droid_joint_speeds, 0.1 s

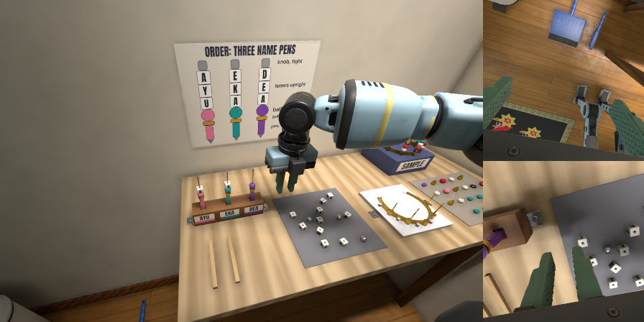R joints 138 46 -106 98 100 -84 56, 542 -254 106, 0 0 -100, -11 -99 0, 21. L joints -1 125 42 98 119 -89 30, 489 381 245, 0 0 -100, 0 -100 0, 110. Torso joints 329. Base. Head -18 36. Camera 222 -27 465, 77 -25 -59, -31 -95 0

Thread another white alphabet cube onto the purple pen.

[0.12, 0.40, -0.28, -0.09, -0.03, 0.07, -0.41, 0.81, 0.01, 0.00, 0.00, 0.00, 0.00, -0.01, 0.00, 0.00, -0.005, 0.000, 0.000, 0.00, 0.00, 0.00]
